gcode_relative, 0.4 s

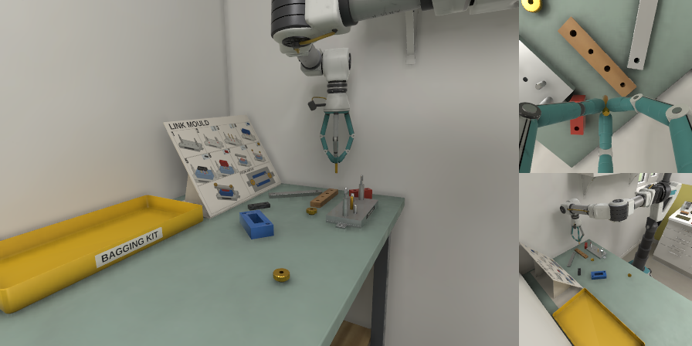R -193 -714 125, 0 0 -100, -85 -53 0, 4, tips 0 -7 199, 7 4 199, -8 5 198. Base. Camera 626 -147 309, -64 -73 -22, -75 66 -4

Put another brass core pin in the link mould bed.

G91 G1 X44.8 Y72.0 Z0.2 A-0.2 B-0.2 C7.0 S0.0
